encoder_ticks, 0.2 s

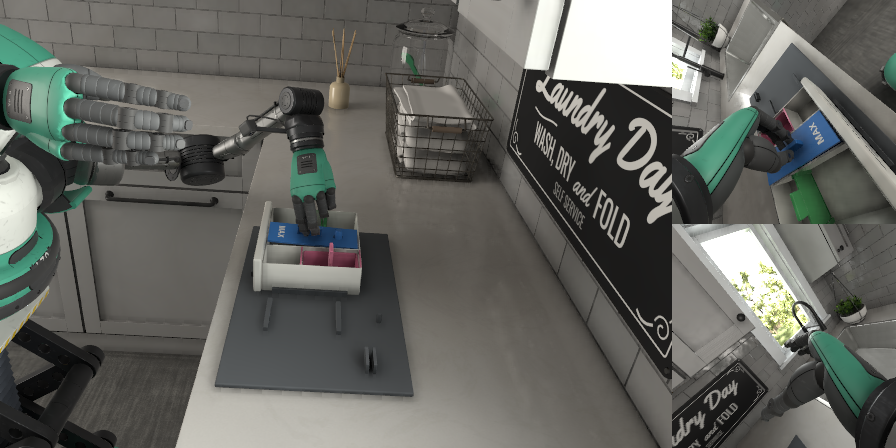R joints 123 73 -46 131 -125 92 -53, 449 -261 1345, 89 41 -17, 44 -87 21, 96, tips 15 -12 123, 21 106 124, 4 106 125, -13 107 122, -28 104 102. L joints 85 37 -40 90 87 -96 -45, 571 148 1003, 21 10 -97, -7 99 9, 3, tips 14 -37 124, 24 -54 126, 6 -55 125, -10 -42 56, -22 -42 51. Torso joints 160. Base. Camera 619 -796 1521, 0 88 -47, 100 4 7
3451,2876,1527,3535,623,3095,1442,96,15,-12,123,21,106,124,4,106,125,-13,107,122,-28,104,102,3018,2472,1596,3075,3038,950,1540,3,14,-37,124,24,-54,126,6,-55,125,-10,-42,56,-22,-42,51,160,0,0,2048

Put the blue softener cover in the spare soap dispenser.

3451,2876,1527,3535,623,3095,1442,96,15,-12,123,21,106,124,4,106,125,-13,107,122,-28,104,102,3016,2472,1595,3073,3037,952,1538,0,18,-59,116,21,-42,121,5,-46,120,-10,-42,56,-22,-42,51,160,0,0,2048
